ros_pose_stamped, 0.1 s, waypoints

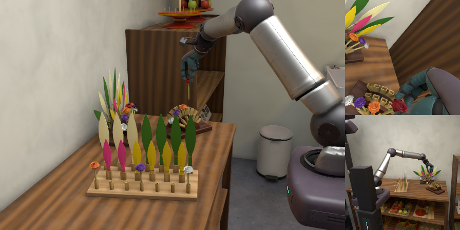R 548 -459 267, 0 -1 -100, 74 -67 1, 15, tips 13 37 125, 23 69 127, 3 67 125, -10 40 66, -21 39 60. Base. Camera 222 847 619, 27 -89 -35, -96 -29 -1
pose: {position: {x: 0.5475, y: -0.4592, z: 0.2672}, orientation: {x: 0.914, y: 0.406, z: -0.001, w: 0.005}}
gripper: {position: 0.0153}
thumb: {thumb_x: 0.0128, thumb_y: 0.0373, thumb_z: 0.1251}
index: {index_x: 0.0226, index_y: 0.0687, index_z: 0.1266}
middle: {middle_x: 0.0027, middle_y: 0.0666, middle_z: 0.1251}
ring: {ring_x: -0.0099, ring_y: 0.0401, ring_z: 0.0658}
little: {little_x: -0.0213, little_y: 0.0395, little_z: 0.0596}
base: {forward: 0.0000, left: 0.0000, turn_left: 0.000}

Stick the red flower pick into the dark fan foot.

pose: {position: {x: 0.5491, y: -0.5018, z: 0.2124}, orientation: {x: 0.901, y: 0.434, z: 0.002, w: 0.007}}
gripper: {position: 0.0015}
thumb: {thumb_x: 0.0148, thumb_y: 0.0556, thumb_z: 0.1189}
index: {index_x: 0.0218, index_y: 0.0606, index_z: 0.1249}
middle: {middle_x: 0.0036, middle_y: 0.0583, middle_z: 0.1220}
little: {little_x: -0.0210, little_y: 0.0395, little_z: 0.0597}
base: {forward: -0.0003, left: -0.0003, turn_left: 0.000}
